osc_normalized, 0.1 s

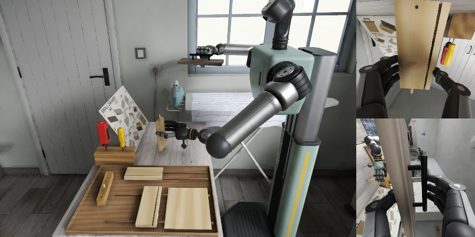R 374 -348 443, 26 96 -2, 1 2 100, 47, tips 0 -34 145, 23 30 146, 0 30 146, -23 30 146. L 587 -15 138, 95 -32 0, 32 95 0, 68, tips 0 45 145, 23 -41 146, 0 -41 147, -23 -41 146. Base. Camera 453 1106 725, 4 -91 -42, -100 -4 -2

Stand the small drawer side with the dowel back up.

[0.000, 0.000, 0.000, 0.000, 0.000, 0.000, 0.48, 0.000, 0.000, 0.000, 0.000, 0.000, 0.000, 0.000, 0.000, 0.000, 0.000, 0.000, 0.000, -0.004, 0.002, -0.037, -0.005, -0.011, -0.003, 0.15, 0.000, 0.000, 0.000, 0.000, 0.000, 0.000, 0.000, 0.000, 0.000, 0.000, 0.000, 0.000, 0.000, 0.000, 0.000]
